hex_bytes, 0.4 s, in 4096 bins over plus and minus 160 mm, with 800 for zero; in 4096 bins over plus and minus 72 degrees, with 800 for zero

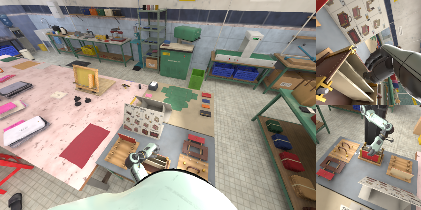R -16 881 311, 50 87 -6, 33 -13 93, 15, tips 20 39 149, 31 73 150, 8 73 150, -14 50 76. Base. Head 23 46. Camera 1011, 0 72 70, 100 0 0

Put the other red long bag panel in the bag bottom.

7DD8775AC8048107FFCF17FF7EA8008008178028008158008017F880F800800800800800
